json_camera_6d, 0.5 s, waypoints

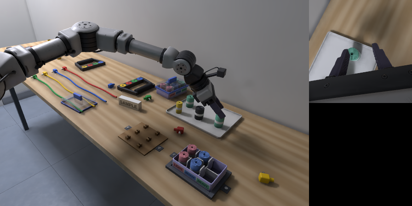R 240 27 759, 63 72 29, -17 49 -85, 50. Base. Camera 499, 1 -86 -51
{"arm": {"position": [0.240, 0.027, 0.759], "rotation": [0.759, -0.489, -0.431, -0.167, 0.493, -0.854], "gripper": 0.050}, "base": [0.000, 0.000, 0.000]}

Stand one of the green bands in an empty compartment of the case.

{"arm": {"position": [0.252, 0.017, 0.782], "rotation": [0.752, -0.484, -0.448, -0.184, 0.498, -0.848], "gripper": 0.050}, "base": [0.000, 0.000, 0.000]}
